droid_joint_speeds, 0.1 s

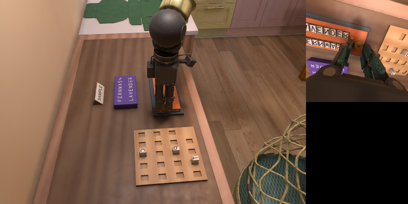R joints 120 11 52 103 -62 -57 63, 679 87 58, 0 0 -100, -17 99 0, 33. Torso joints 527. Camera 630 606 555, 11 -71 -70, -99 -16 1

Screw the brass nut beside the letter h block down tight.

[-0.03, 0.01, 0.04, -0.01, -0.04, -0.04, -0.31, 0.67, -0.001]
